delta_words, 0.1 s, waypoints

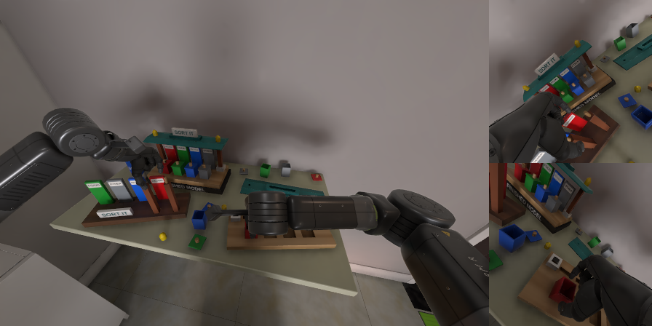R 21 434 292, -2 100 1, -2 -1 100, 31, tips 14 14 125, 15 78 126, 6 44 65, -10 42 58, -22 41 52. L -282 326 381, 0 100 0, -18 0 -98, 40, tips 15 -10 124, 15 -85 125, 7 -44 74, -10 -40 66, -22 -39 59. Base. Camera 498, 0 58 81, 100 0 0

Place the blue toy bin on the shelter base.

R left 9 up 16 away 2 ccw 1 open 8t500496500i500506500m500500504r500499504l501499503 L right 0 tipaway 0t500500500i500501499m500499498r500500500l500500499 B500501500
